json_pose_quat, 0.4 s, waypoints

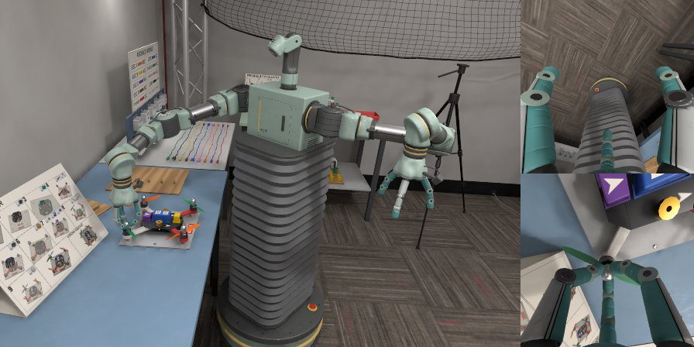R 652 -189 79, -1 0 -100, 17 98 0, 13, tips 0 -14 146, 14 4 145, -12 9 146. L 204 579 304, 0 0 -100, 99 15 0, 142, tips 0 82 147, 71 -41 147, -71 -41 147. Base. Camera 1245 873 810, -71 -57 -41, -65 76 6
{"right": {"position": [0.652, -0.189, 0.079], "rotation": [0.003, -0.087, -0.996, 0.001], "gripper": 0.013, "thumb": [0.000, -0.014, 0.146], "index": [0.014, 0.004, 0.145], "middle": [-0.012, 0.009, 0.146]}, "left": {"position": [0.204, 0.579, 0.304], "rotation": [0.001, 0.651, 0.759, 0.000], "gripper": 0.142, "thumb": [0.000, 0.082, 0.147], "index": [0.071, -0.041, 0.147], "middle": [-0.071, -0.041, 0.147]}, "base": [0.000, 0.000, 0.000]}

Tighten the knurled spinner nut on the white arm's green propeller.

{"right": {"position": [0.654, -0.187, 0.079], "rotation": [0.003, -0.089, -0.996, 0.001], "gripper": 0.000, "thumb": [0.001, -0.002, 0.140], "index": [-0.005, 0.007, 0.137], "middle": [-0.003, -0.008, 0.137]}}
